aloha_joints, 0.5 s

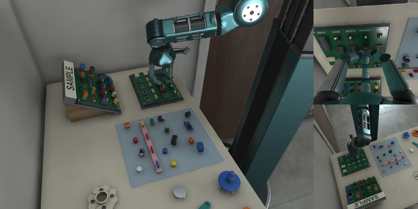R joints -3 -8 88 -39 -92 -72, 302 -59 820, 0 0 -100, 20 98 0, 0, tips 0 -8 153, 7 4 153, -7 4 153. Torso joints 839. Base. Camera 274 686 1370, 5 -74 -67, -100 -6 0
[-0.048, -0.146, 1.545, -0.676, -1.598, -1.265, 0.00, 0.000, -0.008, 0.153, 0.007, 0.004, 0.153, -0.007, 0.004, 0.153, 0.839, 0.000, 0.000, 0.000]

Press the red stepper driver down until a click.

[-0.048, -0.125, 1.472, -0.675, -1.561, -1.234, 0.00, 0.000, -0.002, 0.151, -0.001, 0.000, 0.150, -0.002, 0.001, 0.150, 0.838, 0.000, 0.000, 0.000]
